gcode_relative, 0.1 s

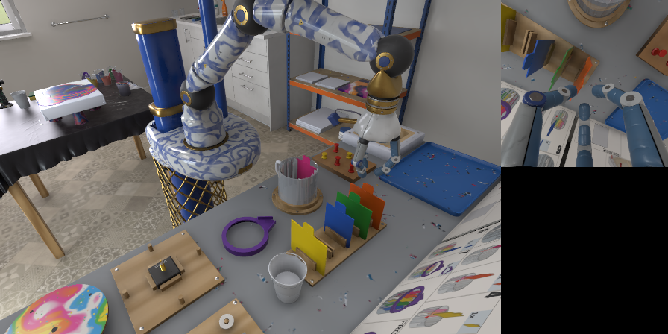R 610 117 163, -1 0 -100, 5 100 0, 25, tips 0 -21 146, 18 11 147, -17 10 146. Camera 887 -426 570, -66 49 -56, 63 77 -7

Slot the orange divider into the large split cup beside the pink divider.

G91 G1 X1.7 Y0.0 Z-4.9 A0.0 B0.0 C0.0 S25.2
